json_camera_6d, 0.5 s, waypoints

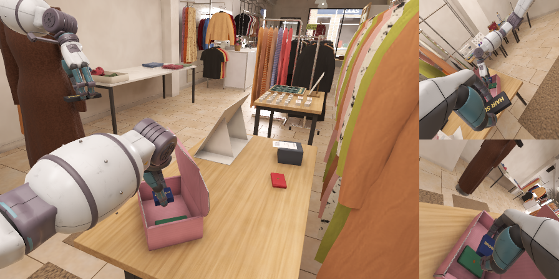R -146 161 781, 19 87 46, -36 -37 86, 51, tips 22 22 153, 30 94 155, 6 93 154. L -441 -161 905, 4 91 41, -69 -27 67, 35, tips 21 -30 153, 30 -85 155, 6 -85 154. Base. Camera 581, 4 -92 -38
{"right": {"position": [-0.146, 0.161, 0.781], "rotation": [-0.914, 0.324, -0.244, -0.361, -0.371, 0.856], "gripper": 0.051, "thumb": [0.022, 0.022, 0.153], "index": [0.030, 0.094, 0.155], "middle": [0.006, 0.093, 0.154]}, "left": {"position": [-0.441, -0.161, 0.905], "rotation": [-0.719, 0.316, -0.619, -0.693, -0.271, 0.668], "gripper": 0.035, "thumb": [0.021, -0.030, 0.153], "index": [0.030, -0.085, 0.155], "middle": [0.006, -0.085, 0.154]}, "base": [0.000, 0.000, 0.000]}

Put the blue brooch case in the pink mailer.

{"right": {"position": [-0.139, 0.195, 0.794], "rotation": [-0.922, 0.280, -0.267, -0.361, -0.370, 0.856], "gripper": 0.036, "thumb": [0.021, 0.033, 0.151], "index": [0.030, 0.089, 0.153], "middle": [0.007, 0.086, 0.153]}, "left": {"position": [-0.441, -0.161, 0.905], "rotation": [-0.719, 0.316, -0.619, -0.693, -0.271, 0.668], "gripper": 0.020, "thumb": [0.023, -0.042, 0.151], "index": [0.029, -0.076, 0.153], "middle": [0.006, -0.081, 0.153]}, "base": [0.000, 0.000, 0.000]}
